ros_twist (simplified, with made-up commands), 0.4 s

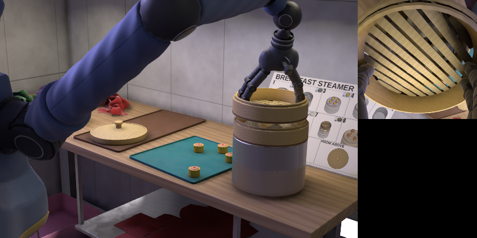R 445 -779 1085, 27 17 -95, -49 87 1, 152, tips 0 -87 178, 15 88 179, -15 89 179. Base. Camera -1017 -1061 1455, 89 35 -28, 37 -93 0

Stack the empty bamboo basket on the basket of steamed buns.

twist: {linear: {x: -0.016, y: -0.015, z: -0.001}, angular: {x: 0.01, y: -0.01, z: 0.03}}
gripper: {position: 0.152}
thumb: {thumb_x: 0.000, thumb_y: 0.000, thumb_z: 0.000}
index: {index_x: 0.000, index_y: 0.004, index_z: -0.001}
middle: {middle_x: 0.000, middle_y: 0.000, middle_z: 0.000}
cmd_vel: {linear: {x: 0.000, y: 0.000}, angular: {z: 0.000}}
